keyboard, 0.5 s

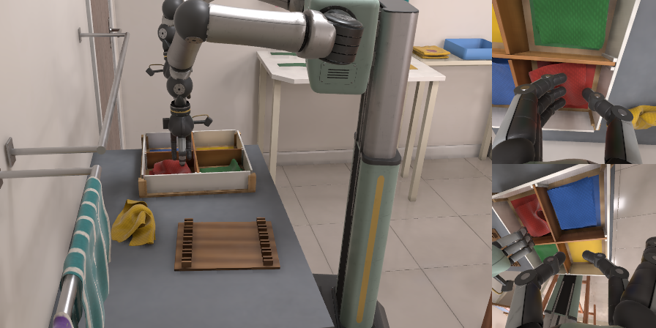R -207 600 1670, 14 97 -21, -1 21 98, 26, tips 0 -22 145, 23 103 129, 0 21 147, -23 103 129. L -180 705 1470, 0 100 0, 15 0 -99, 24, tips 0 22 145, 23 -20 147, 0 -20 147, -23 -20 147. Base. Camera 800, 1 44 90, 100 -3 0

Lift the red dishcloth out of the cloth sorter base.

L> d1 f9
